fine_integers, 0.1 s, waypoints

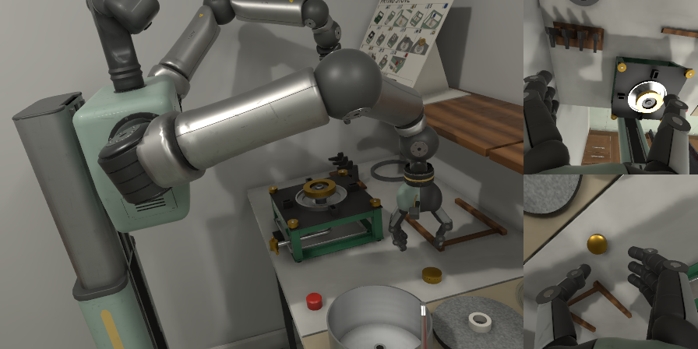R 598 -163 893, -2 1 -100, -86 51 2, 54, tips 0 -39 145, 23 33 146, 0 33 146, -23 33 146. L 576 269 1091, 0 0 -100, 4 -100 0, 126, tips 0 87 138, 23 -85 140, 0 -86 140, -23 -85 140. Base. Camera 191 -912 1448, 10 92 -38, 97 -18 -17
59806,-16254,89299,15461,-27224,-258,5419,0,-3877,14479,2303,3285,14606,0,3312,14613,-2303,3292,14619,57609,26926,109110,-31390,-589,23,12610,0,8718,13821,2303,-8473,13980,0,-8561,13968,-2303,-8531,13993,0,0,0

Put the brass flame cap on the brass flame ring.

61267,-19581,84417,15576,-27150,-75,5577,0,-3677,14480,2303,3508,14653,0,3419,14648,-2303,3412,14653,57604,26956,109077,-31397,-496,63,12583,0,8712,13827,2303,-8460,13983,0,-8602,13960,-2303,-8639,13944,62,0,-1
